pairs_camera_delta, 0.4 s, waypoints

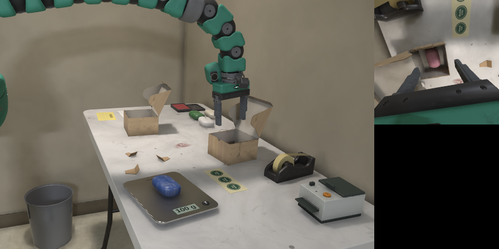R 138 -19 1128, 3 94 33, -85 20 -49, 86. Camera 458, 4 -95 -30

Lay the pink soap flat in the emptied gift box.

position x=-54 y=-14 z=-39 rotation rx=-0.3 ry=-0.1 rz=+0.4 grip=+14
